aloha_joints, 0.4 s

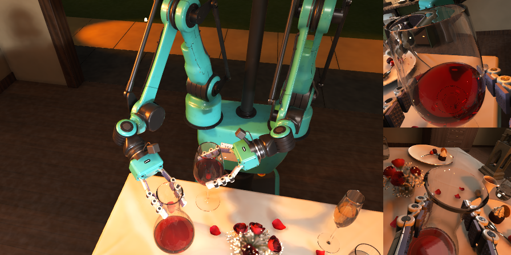R joints 23 21 142 67 73 95, 582 -164 935, 61 70 -38, 77 -64 4, 50. L joints -12 15 160 67 56 103, 428 -101 912, 40 -86 -32, -91 -42 0, 95. Torso joints 15. Camera 1038 0 1654, -72 -17 -67, -21 98 -2
[-0.202, 0.257, 2.799, 1.170, 0.969, 1.803, 0.82, 0.393, 0.371, 2.483, 1.167, 1.274, 1.652, 0.43, 0.015]

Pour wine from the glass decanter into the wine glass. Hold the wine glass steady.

[-0.203, 0.258, 2.801, 1.169, 0.968, 1.805, 1.00, 0.393, 0.377, 2.483, 1.163, 1.283, 1.672, 0.77, 0.015]
